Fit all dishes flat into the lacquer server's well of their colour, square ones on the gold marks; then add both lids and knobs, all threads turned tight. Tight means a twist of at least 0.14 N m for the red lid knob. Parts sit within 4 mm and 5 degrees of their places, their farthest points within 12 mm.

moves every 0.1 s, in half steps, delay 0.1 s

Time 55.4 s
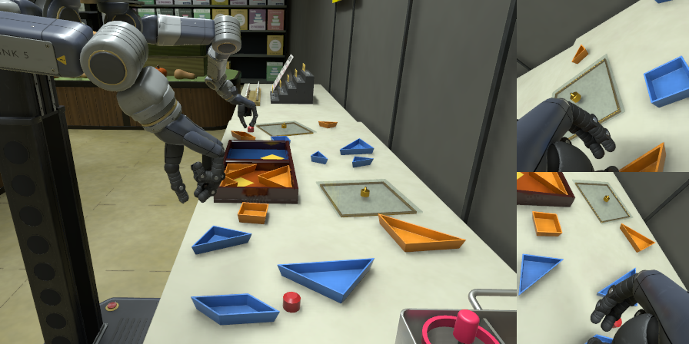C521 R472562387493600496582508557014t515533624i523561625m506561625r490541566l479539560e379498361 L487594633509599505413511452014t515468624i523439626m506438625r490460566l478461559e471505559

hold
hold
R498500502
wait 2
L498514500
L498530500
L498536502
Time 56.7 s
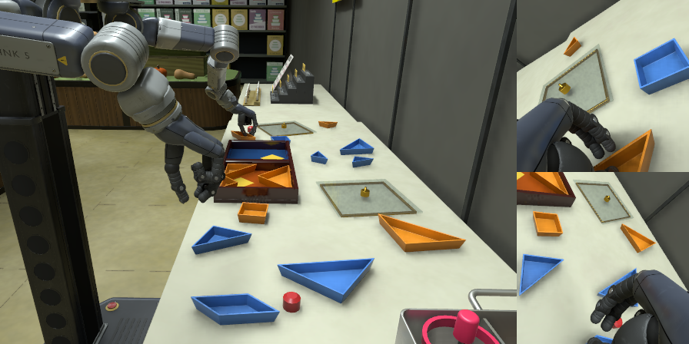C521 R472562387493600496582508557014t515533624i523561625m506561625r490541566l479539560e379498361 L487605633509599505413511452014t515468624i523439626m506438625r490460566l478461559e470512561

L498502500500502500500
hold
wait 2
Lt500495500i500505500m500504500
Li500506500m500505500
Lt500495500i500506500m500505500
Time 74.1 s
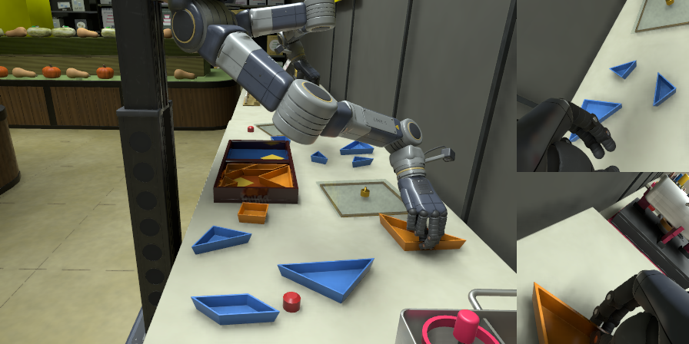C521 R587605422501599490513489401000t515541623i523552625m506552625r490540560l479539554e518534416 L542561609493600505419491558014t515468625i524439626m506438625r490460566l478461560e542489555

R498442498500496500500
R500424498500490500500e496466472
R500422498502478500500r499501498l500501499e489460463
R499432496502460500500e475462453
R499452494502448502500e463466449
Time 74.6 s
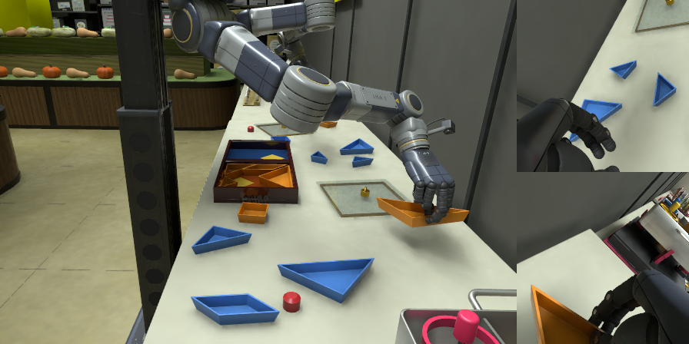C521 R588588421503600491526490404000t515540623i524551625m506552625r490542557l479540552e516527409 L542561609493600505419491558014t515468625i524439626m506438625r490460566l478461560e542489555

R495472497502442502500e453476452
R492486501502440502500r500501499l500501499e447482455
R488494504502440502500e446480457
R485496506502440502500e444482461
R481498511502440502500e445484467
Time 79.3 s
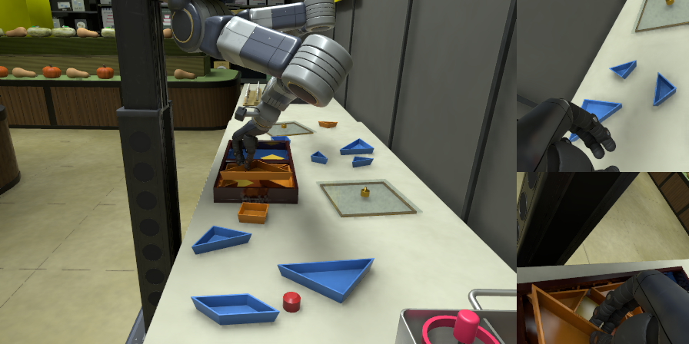C521 R489591498503600498431503572000t515540623i523552625m506552625r490543556l478542550e521516410 L542561609493600505419491558014t515468625i524439626m506438625r490460566l478461560e542489555

R498540500
R498534500
R498526500
R498518500
R498512498
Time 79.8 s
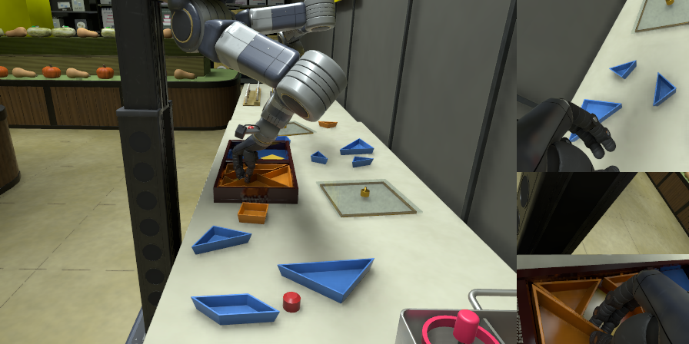C521 R489601498502600499431502573000t515540623i523552625m506552625r490543556l478542550e519522410 L542561609493600505419491558014t515468625i524439626m506438625r490460566l478461560e542489555

R498506500
R498502500
hold
hold
Rt502520492i497490496m499490495 L504506516500492498500
Rt500501500i500499500m500499500 L513512535497484496500
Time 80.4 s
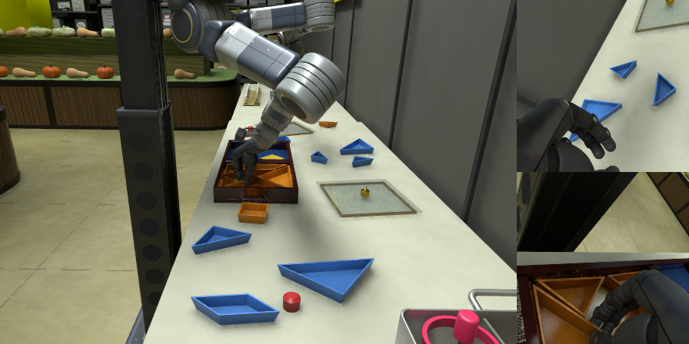C521 R489602498502600499431502573000t515540623i523552625m506552625r490543556l478542550e519523411 L542561609493600505419491558014t515468625i524439626m506438625r490460566l478461560e542489555

Rt500499500i500501500m500501500 L519518552495478495500
Rt501498500i501503500m501503500 L526526567497470492500e502506556
Rt500497499i500504499m500504499 L532532582497462490500
Rt500495500i500507500m500507500r500499502l500499501 L537534592496456486500
Rt500495500r500498506l500499503 L540536597498454486500e493518566
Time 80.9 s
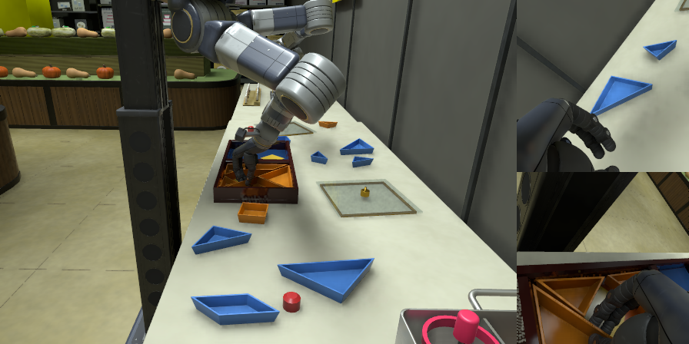C521 R489602498502600499431502573003t515537624i523555625m506555625r490543556l478542550e519523411 L549568624497600500407498536014t515468625i524439626m506438625r490460566l478461560e543492569

R498496500t500497501r500499505l501498506 L540536599500454486500e489520566
R498482500i500502501r500499503 L540536599500452486500e488522556
R502464498500502500500m501501500r500499505l500500502 L540538597502452486500e487526550
R522446485500510500500r500499505l500500502 L540538597504454485500e486528542
R544436470500522500500 L542536597504452485500e485534538
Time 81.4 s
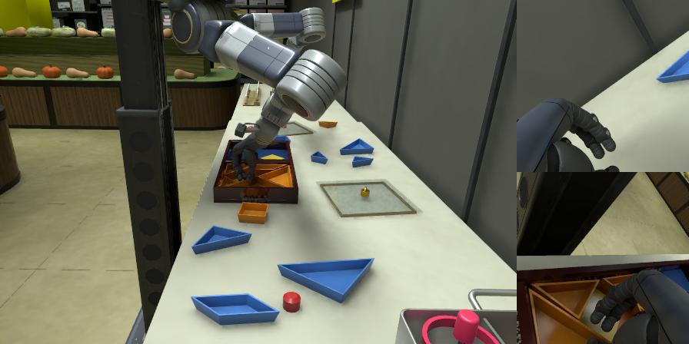C521 R489598498502600499432502573014t515532624i523561626m506561625r490540562l478539556e519521410 L561579652510599500401510492014t515468625i524439626m506438625r490460566l478461560e540498586

R568444450498536498500 L540538595506452487500e485538534
R586454434498546498500l501500502 L539536593509454489500e482534533
R588462425498552500500 L536532582509458489500
R586470421498552500500 L530530569507466491500
R579472418498552498500l500500501e409466458 L521530546505476493500
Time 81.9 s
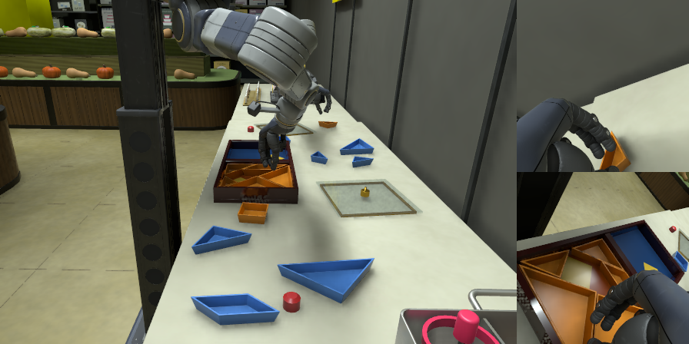C521 R508584483502600497462504592014t515532624i523561626m507561625r490540566l479539559e501506392 L573589678520598510415522452014t515468625i524439626m506438625r490460566l478461560e535507597

R571470417498552498500e417464469 L512526527505486495500
R563470416498552500500e424470478 L503516510
R559470413498552500500e432472487 L500504500502498500500
R552472408496552501500e436468491 L500496498
R544472407496552501500e437474495
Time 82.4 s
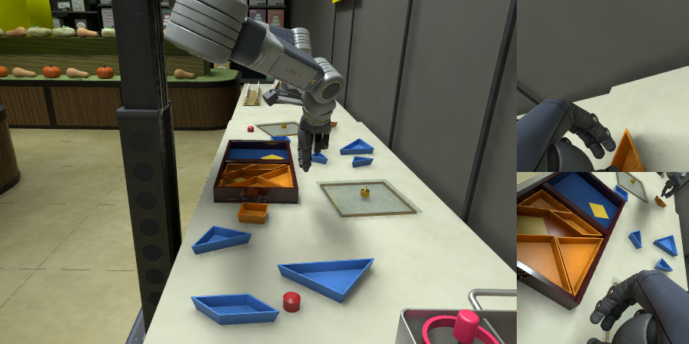C521 R528575460500600495511505599014t515532624i523561626m507561625r490540566l478539559e477497384 L576595686521597515422526443014t515468625i524439626m506438625r490460566l478461560e532513601

R535470406498552500500e437474499
R529470403498552500500e442468502
R522470400498552500500
R516470399498550500500
R509474408498546500500e457474510
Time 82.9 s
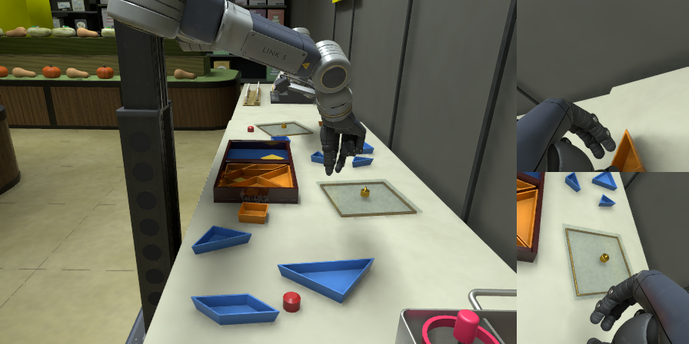C521 R538567433496600494558507581014t515532624i523561626m507561625r490540566l478539559e460489384 L577595686521597515422526443014t515468625i524439626m506438625r490460566l478461560e532513601

R503478421498538500500e469472510
R500484441498528502500
R498490460498520502500
R497494478498510500500
hold
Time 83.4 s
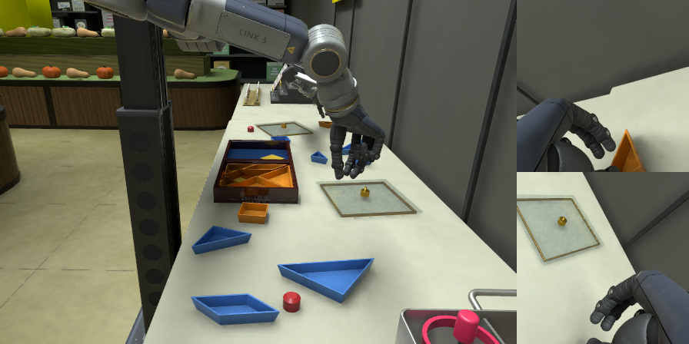C521 R539562413493600495581509557014t515532624i523561626m507561625r490540566l478539559e451484387 L577594686521597515422526443014t515468625i524439626m506438625r490460566l478461560e532513601

hold
hold
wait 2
L498500500e500506498
Le501524490
Le501540480
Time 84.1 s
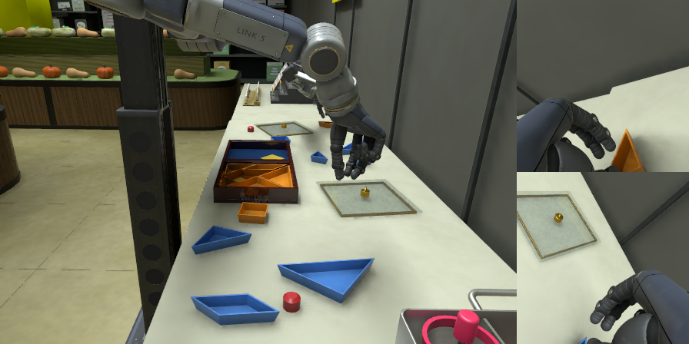C521 R539562412493600494582509556014t515532624i523561626m507561625r490540566l478539559e450484387 L576595686521597515422526443014t515468625i524439626m506438625r490460566l478461560e532514601

Le499544478
Le495544480
Le492544483
Le490542485
Le488542488
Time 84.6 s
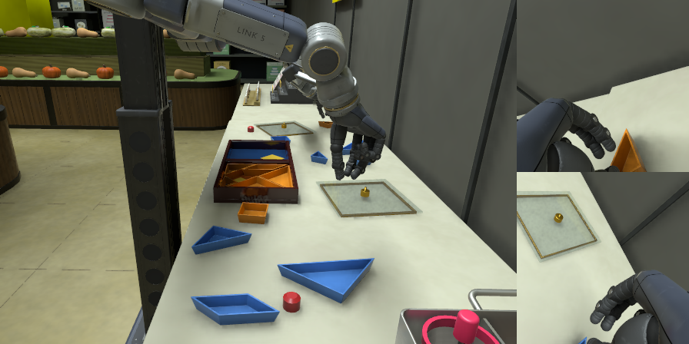C521 R539562412493600494582509556014t515532624i523561626m507561625r490540566l478539559e450484387 L576595686521597515422526443014t515468625i524439626m506438625r490460566l478461560e531525595

Le484542490
Le481540493
Le479538495
Le481530497
hold
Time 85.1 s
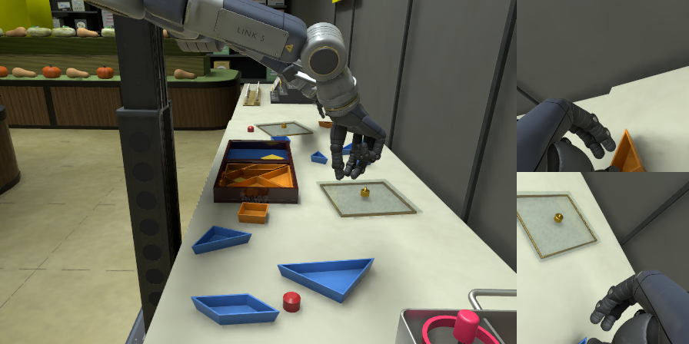C521 R539562412493600494582509556014t515532624i523561626m507561625r490540566l478539559e450484387 L577595686521597515422526443014t515468625i524439626m506438625r490460566l478461560e526536593

hold
hold
L498514498
L498528498
L496534501
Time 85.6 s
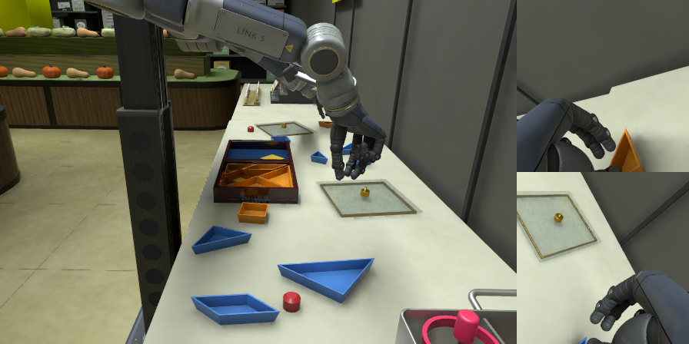C521 R539562412493600495582509556014t515532624i523561626m507561625r490540566l478539559e450484387 L577596686521597515422526443014t515468625i524439626m506438625r490460566l478461560e525538593

L498532500
L498526500
L498520500
L498512498
L498506498
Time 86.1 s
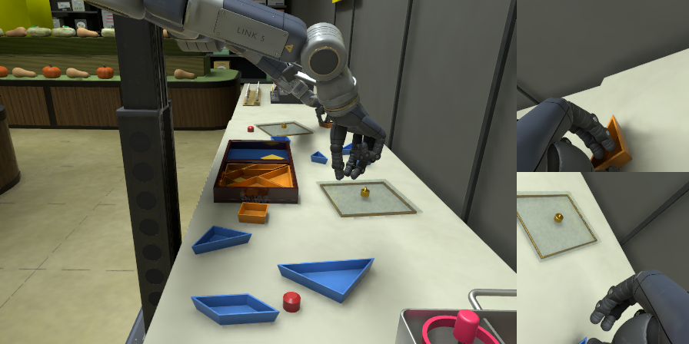C521 R539562412493600494582509556014t515532624i523561626m507561625r490540566l478539559e450484387 L576604686521597515422526443014t515468625i524439626m506438625r490460566l478461560e522541595

L498502500
hold
hold
Lt500494500i500505500m500504500
Lm500505500
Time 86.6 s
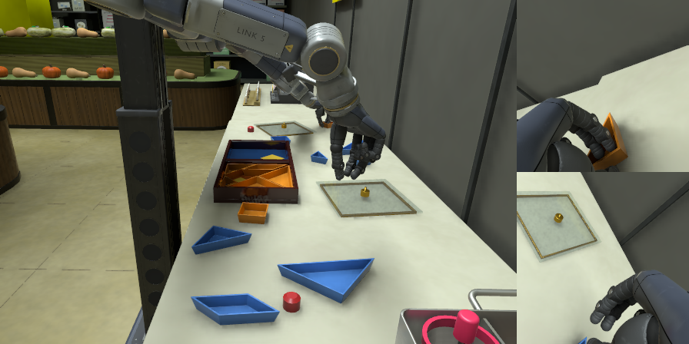C521 R539562412493600494582509556014t515532624i523561626m507561625r490540566l478539559e450484387 L576605686521597515422526443014t515468625i524439626m506439625r490460566l478461560e522541595

Lt500494500i500506500m500505500
Lt499494500i500506500m500505500
Lt499494500i500506500m500505500
Lt500497499i500504499m500505500
Lt501489496i498505498m500503498
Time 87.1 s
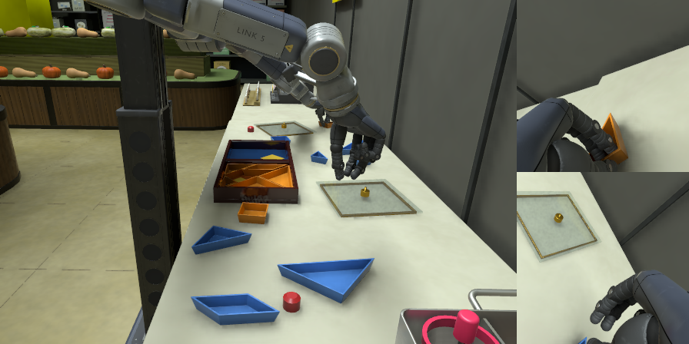C521 R539562412493600494582509556014t515532624i523561626m507561625r490540566l478539559e450484387 L576605686521596516422526443000t515461626i525446626m506445626r490460566l478461560e522541595

Lt503473487i496512494m499510493r500500498l501499498
Lt506460477i495518491m498516489r500500497
Lt506458475i495521489m498519488l501499497
Lt506460476i495522489r500500497
Lr500500497l500500498
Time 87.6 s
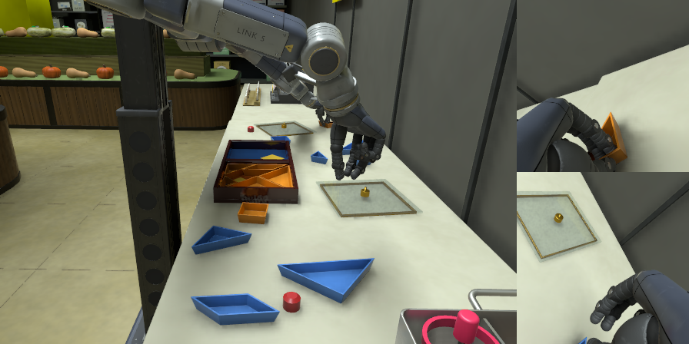C521 R539562412493600494582509556014t515532624i523561626m507561625r490540566l478539559e450484387 L576605686521597515422526443000t515458624i523447626m507446625r490460563l479460557e522541595

L498494500l500500498
L498476500r500500497l500500498
L502454498
L508432485t507460476r500499497l500499498
L516418468e536482453
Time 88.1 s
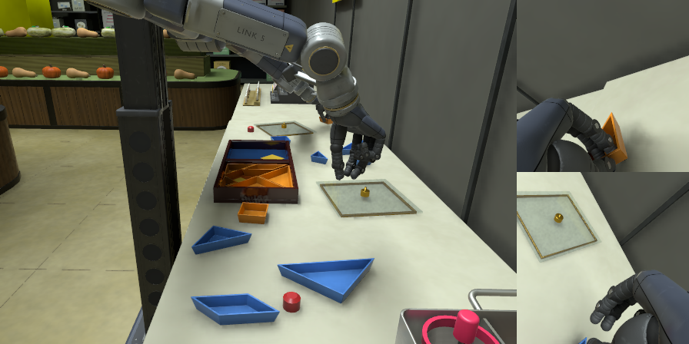C521 R539562413493600494582509556014t515532624i523561626m507561625r490540566l478539559e450484387 L577598685521596516422526443000t515458624i524447626m507446625r490460559l479460554e523540593

L533424435500498500500e540486426
L547438405r500499498l500499498e533494403
L549460388500498500500e521502392
L544480383500496500500
L538492382498496500500r499498499
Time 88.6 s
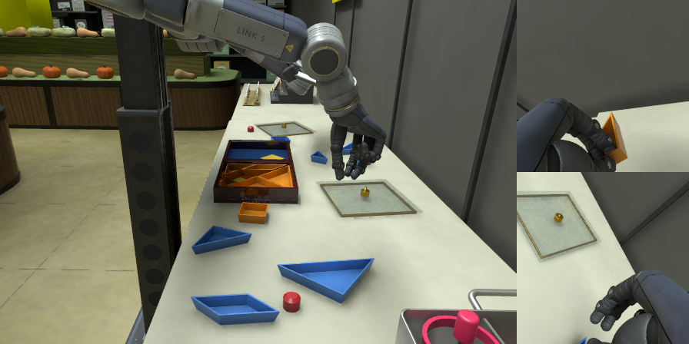C521 R539562412493600494582509556014t515532624i523561626m507561625r490540566l478539559e450484387 L588582662521596516424527441000t515458624i524447626m507446625r490458556l478458551e532538571

L530496385498496500500e490502396
L520500386500496500500e482500400
L512500387e474500403
L503500389500498500500e467498406
L497500391500496500500
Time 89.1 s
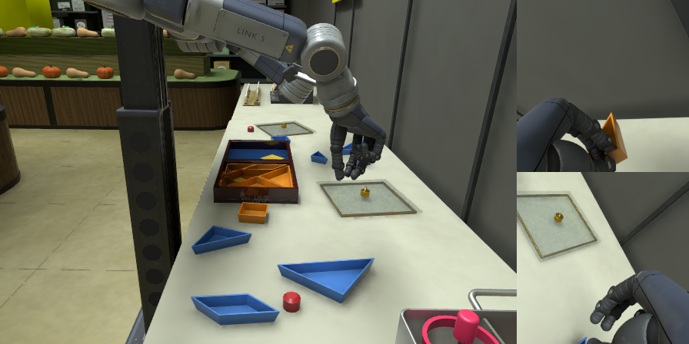C521 R539562412493600495582509556014t515532624i523561626m507561625r490540566l478539559e450484387 L594581630521596517426527439000t515458624i524447626m507446625r490457556l478458551e527540542

L487500393498496500500
L479500392498496500500e449482412
L469500395e443474413
L461500396500498502500
L453500397500496500500
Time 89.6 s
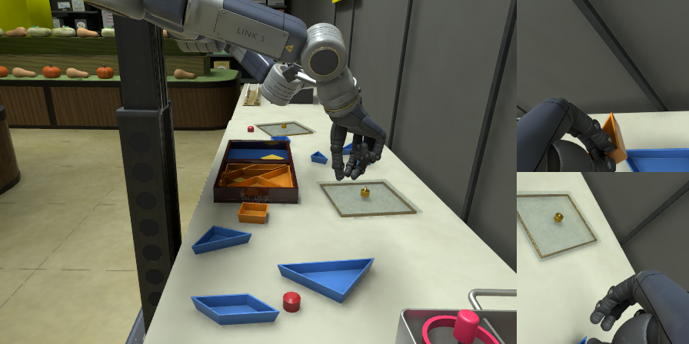C521 R539562412493600495582509556014t515532624i523561626m507561625r490540566l478539559e450484387 L588581600521596518428527436000t515458624i524447626m507446625r490457556l478458551e512537516

L445500399498496500500
L436500400e421436426
L428500403500496502500e420416432
L427502413e428410447
L435504426498498500500e432428463
